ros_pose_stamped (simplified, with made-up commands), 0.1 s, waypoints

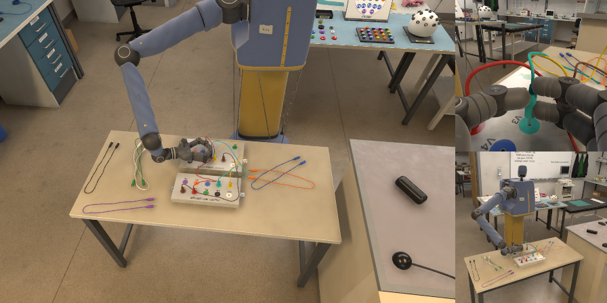R 587 -328 79, -31 94 -14, 95 31 1, 1, tips 0 -13 159, 15 10 160, -15 13 161. Base. Camera 1591 -227 1249, -64 -1 -77, -1 100 0
pose: {position: {x: 0.5866, y: -0.3285, z: 0.0794}, orientation: {x: -0.441, y: -0.613, z: -0.387, w: 0.529}}
gripper: {position: 0.0013}
thumb: {thumb_x: 0.0000, thumb_y: -0.0125, thumb_z: 0.1593}
index: {index_x: 0.0152, index_y: 0.0100, index_z: 0.1601}
middle: {middle_x: -0.0152, middle_y: 0.0125, middle_z: 0.1608}
base: {forward: 0.0000, left: 0.0000, turn_left: 0.000}

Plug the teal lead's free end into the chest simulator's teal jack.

pose: {position: {x: 0.5854, y: -0.3241, z: 0.0757}, orientation: {x: -0.439, y: -0.613, z: -0.389, w: 0.529}}
gripper: {position: 0.0000}
thumb: {thumb_x: 0.0000, thumb_y: 0.0115, thumb_z: 0.1403}
index: {index_x: 0.0152, index_y: -0.0090, index_z: 0.1471}
middle: {middle_x: -0.0152, middle_y: -0.0104, middle_z: 0.1469}
